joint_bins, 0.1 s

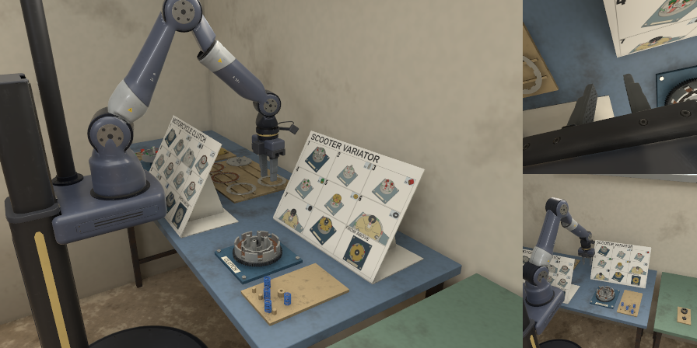R joints 16 41 93 -1 46 -20, 480 -123 146, 0 -1 -100, 7 -100 1, 40. Torso joints 574. Base. Camera -159 -1182 639, 47 80 -37, 86 -51 -2

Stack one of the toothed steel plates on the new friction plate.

118 130 129 128 126 143 93 128 128 128 128
